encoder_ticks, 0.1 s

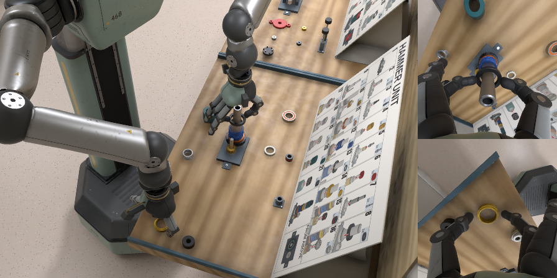R joints 100 46 -124 104 -63 1 -25, 499 -284 820, -1 0 -100, -99 17 1, 52, tips 0 -36 145, 23 102 130, 0 34 147, -23 103 129. L joints 110 17 -116 109 -64 12 61, 465 47 918, -1 -2 -100, 50 86 -2, 40, tips 0 32 130, 23 -78 145, 0 -26 131, -23 -80 145. Torso joints 719. Camera 1014 -663 1945, -42 46 -78, 74 67 0
3187,2576,638,3227,1335,2060,1762,52,0,-36,145,23,102,130,0,34,147,-23,103,129,3298,2241,732,3293,1317,2180,2740,40,0,32,130,23,-78,145,0,-26,131,-23,-80,145,719

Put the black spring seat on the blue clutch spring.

3187,2576,639,3227,1334,2060,1762,52,0,-36,145,23,103,129,0,34,147,-23,103,130,3280,2238,721,3288,1327,2160,2736,24,0,14,122,23,-77,145,0,0,117,-23,-79,145,719
